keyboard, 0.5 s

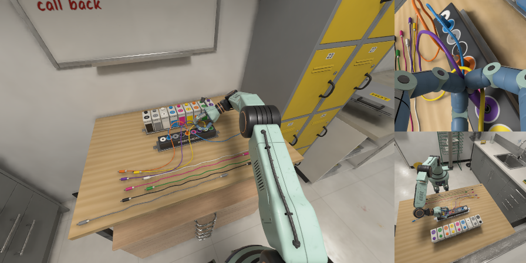R -14 547 611, -82 50 -27, 33 82 47, 2, tips 0 -3 132, 11 7 132, -10 5 131. Base. Camera 647, 0 70 72, 100 0 0

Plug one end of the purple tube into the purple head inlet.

> f7 w2 x2 thumb 0 0 1 middle 0 1 0
